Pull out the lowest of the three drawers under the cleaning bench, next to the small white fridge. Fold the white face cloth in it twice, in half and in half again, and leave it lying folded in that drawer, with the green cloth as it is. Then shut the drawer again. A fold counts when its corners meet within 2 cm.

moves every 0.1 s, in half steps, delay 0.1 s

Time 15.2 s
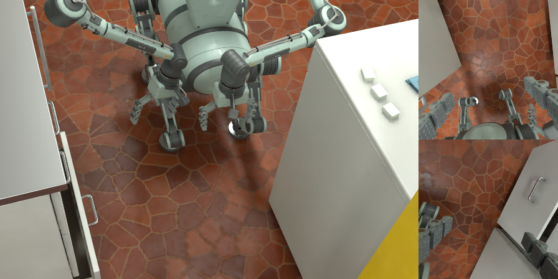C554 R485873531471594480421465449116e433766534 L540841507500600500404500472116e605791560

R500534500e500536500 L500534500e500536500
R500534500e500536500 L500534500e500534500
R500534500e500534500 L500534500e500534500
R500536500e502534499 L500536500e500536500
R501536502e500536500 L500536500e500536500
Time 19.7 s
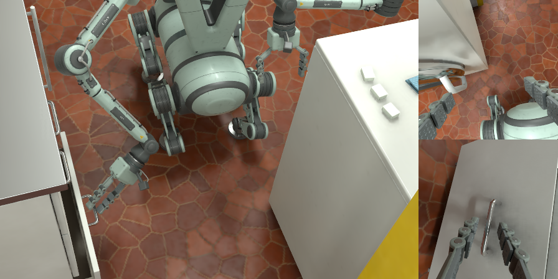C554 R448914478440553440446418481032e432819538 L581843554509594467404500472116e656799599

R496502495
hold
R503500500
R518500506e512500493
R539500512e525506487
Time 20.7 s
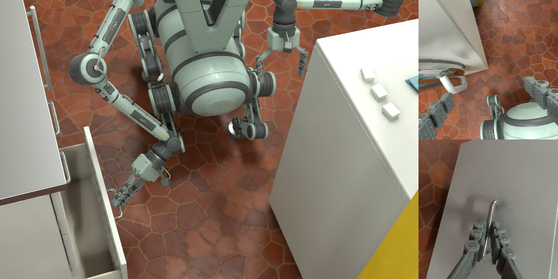C554 R467915484440553441446418481009e442822534 L581843554509594467404500472116e656799599

R609500534e575528487
R609500534e576528492
R610500533e579528495
R610500533e584528498
R610500533e585526502
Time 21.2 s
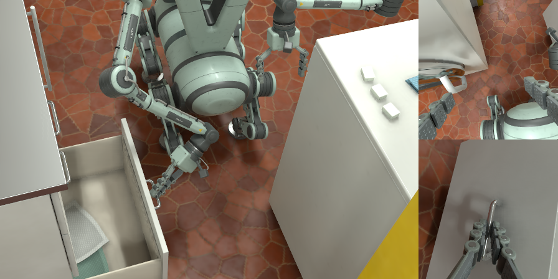C554 R495914494439553441447418481009e462830531 L581843554509594467404500472116e656799599

R609500532e587526508
R605500530e583522512
R589502523e571518514
R575502518
R587504524
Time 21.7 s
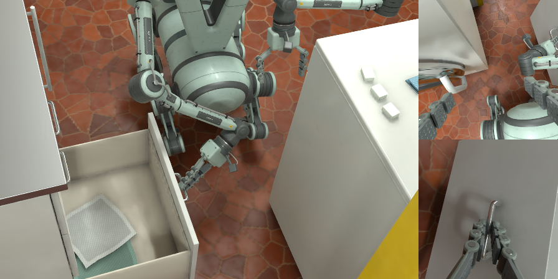C554 R515914500436550442450415483010e483836533 L581843554509594467404500472116e656799599

R496504501502500499500
R487508500503500500500
hold
R506498501
hold
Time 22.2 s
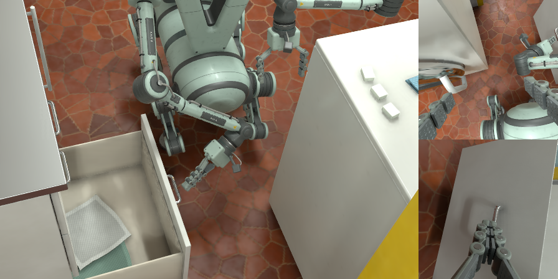C554 R516913500434548442451414484000e485837534 L581843554509594467404500472116e656799599

R501500502499500498534
R500500500500500500500
hold
hold
hold
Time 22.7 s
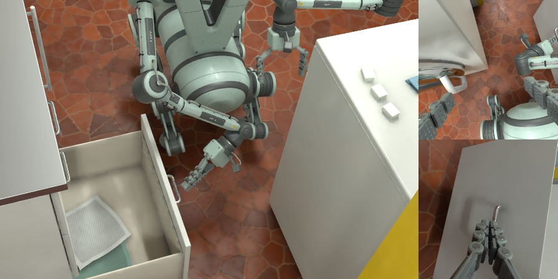C554 R516913500435548442451414484005e485837534 L581843554509594467404500472116e656799599

hold
hold
hold
R500500500500500497500
R495494504502498490500
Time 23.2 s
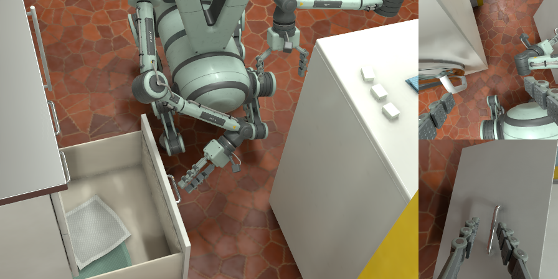C554 R516913500435548442451414484034e485837534 L581843554509594467404500472116e656799599

R488488507505496481500e453474484
R481486505506496476500
R476490502507496474500
R476502494504496483500
R481514487502498493466
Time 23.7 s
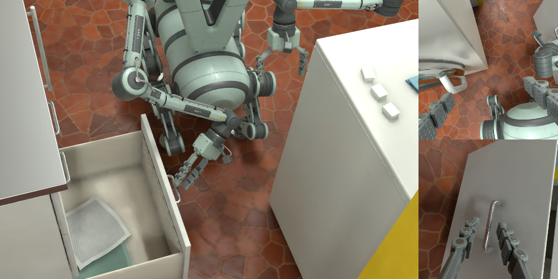C554 R512911501448563442436426478034e471831531 L581843554509594467404500472116e656799599

R484520484
R484516484
R492510491
hold
R500500500
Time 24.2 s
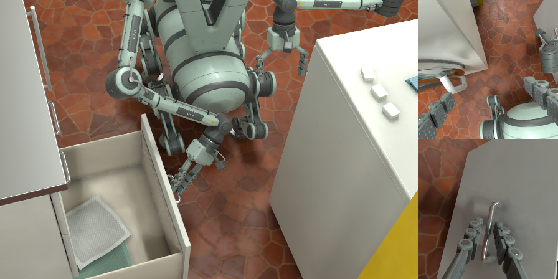C554 R508914498449564442435427477016e467831531 L581843554509594467404500472116e656799599

hold
hold
hold
R512500505
R525500508
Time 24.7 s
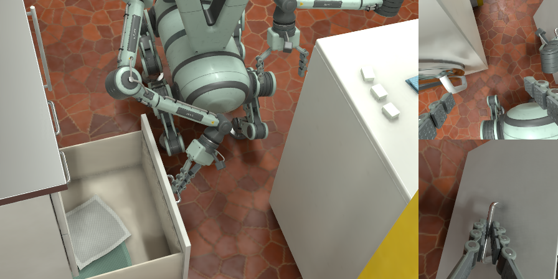C554 R508914498449564442435427477009e466831531 L581843554509594467404500472116e656799599

R536500512
R536500512
R534500513
R532500510e531504500
R534500513
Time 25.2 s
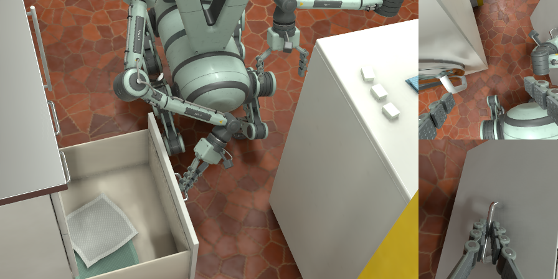C554 R514914500447563443437426478009e472833532 L581843554509594467404500472116e656799599

hold
hold
R518500506499498493525
R504500502
R503500500
R504498502499500496500
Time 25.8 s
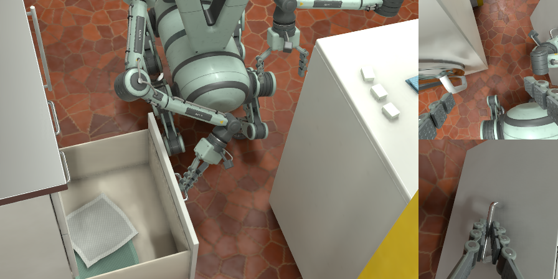C554 R514914500448563443436426477009e472833531 L581843554509594467404500472116e656799599

R512488511498504494500
R515476519498512491525
R518464522499518486500
R515454518499524483500
R506450508499528480500e484482493
